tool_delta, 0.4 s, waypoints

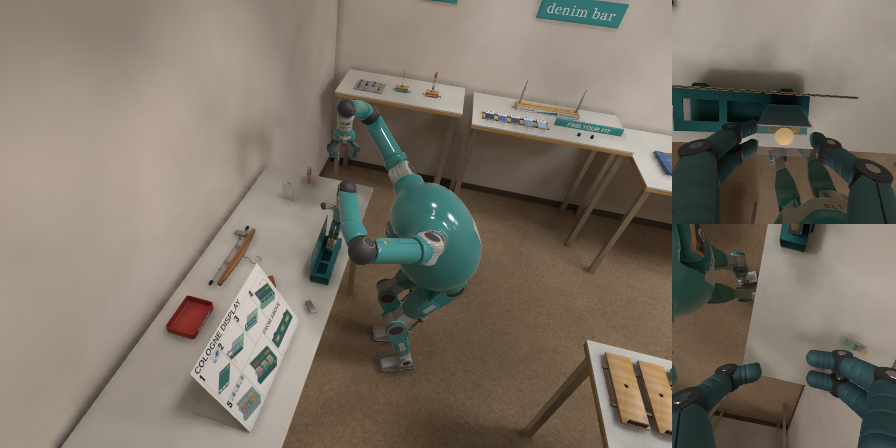R 86 996 1546, 1 100 0, -100 1 -4, 42, tips 0 -30 129, 12 29 130, -12 29 131. L 62 1167 1265, -14 98 11, 22 -8 97, 53, tips 0 36 146, 12 -35 147, -12 -35 146. Base. Camera 1307, 4 67 74, 100 -6 0

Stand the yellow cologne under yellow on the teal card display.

R500500500500500500501t500500500i500500500m500500500 L502501501501497500485t500489498i500508499m500508499 B500500500
